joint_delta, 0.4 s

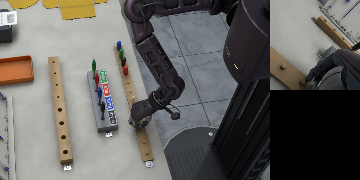R joints 91 7 -133 119 35 -76 137, 403 16 26, 0 0 -100, 100 -5 0, 6, tips 13 28 105, 20 47 106, 5 47 106, -8 34 56, -18 33 50. Torso joints 673. Base. Camera 670 664 1146, -21 -57 -80, -96 27 6

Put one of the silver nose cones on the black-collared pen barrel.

R512504508511510496496494t501508498i500499499m500496499r500500497l501501497 B500500500
